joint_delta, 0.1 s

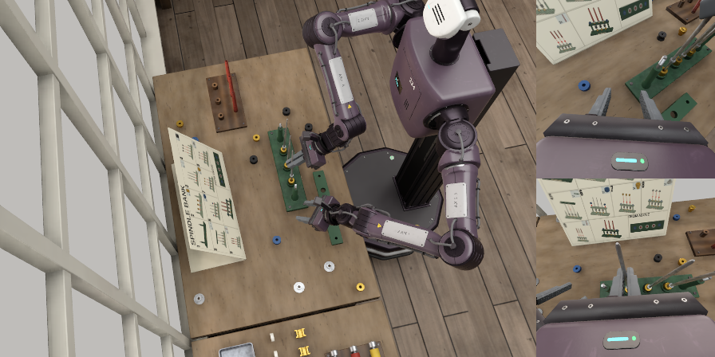R joints 107 -9 -118 102 -74 -33 23, 494 66 184, 72 0 -69, 0 -100 0, 5. L joints 79 77 -117 118 -11 -10 -106, 479 209 95, 55 -46 -70, -64 -77 0, 52. Torso joints 771. Base. Camera 684 774 1744, -6 -39 -92, -98 20 -2

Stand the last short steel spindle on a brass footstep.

R486494487492509489500495 B500500500
